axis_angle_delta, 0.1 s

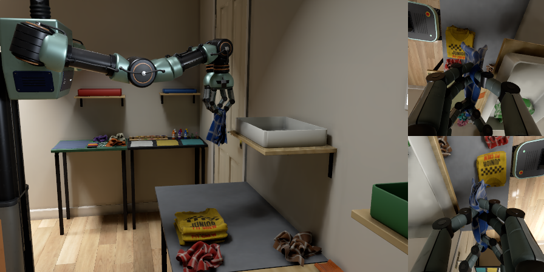R 679 -53 1258, 7 10 -99, -99 10 -6, 0, tips 0 -4 145, 12 9 145, -12 9 147. L 679 43 1258, 7 -10 -99, 99 11 6, 0, tips 0 5 145, 12 -11 145, -12 -8 147. Base. Camera 325 -1375 1413, 21 96 -18, 98 -21 1

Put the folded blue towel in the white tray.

right position: 0.6 -0.1 -0.3; rotation: 0.04 1.00 0.04 0.3; thumb: 0.0 2.4 -1.5; index: 0.0 -1.7 -0.8; middle: 0.0 -2.3 -1.2
left position: 0.6 0.0 -0.3; rotation: 0.12 0.98 0.17 0.3; thumb: 0.0 -2.3 -1.4; index: 0.0 1.6 -0.7; middle: 0.0 2.2 -1.1
base: 3.8 -0.5 0.0
